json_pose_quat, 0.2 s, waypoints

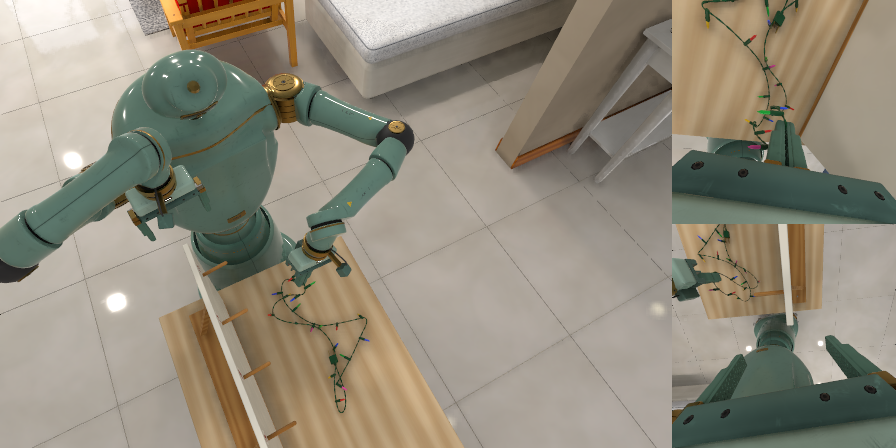R 316 -146 444, 0 0 -100, 0 -100 0, 110. L 474 28 192, 4 -40 -92, 3 -92 40, 1. Camera 846 -149 1220, -39 29 -88, 57 82 2
{"right": {"position": [0.316, -0.146, 0.444], "rotation": [0.000, -1.000, 0.000, 0.001], "gripper": 0.110}, "left": {"position": [0.474, 0.028, 0.192], "rotation": [0.202, 0.979, 0.021, 0.015], "gripper": 0.001}}

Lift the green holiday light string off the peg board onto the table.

{"left": {"position": [0.486, 0.043, 0.143], "rotation": [0.168, 0.985, -0.048, 0.001], "gripper": 0.000}}
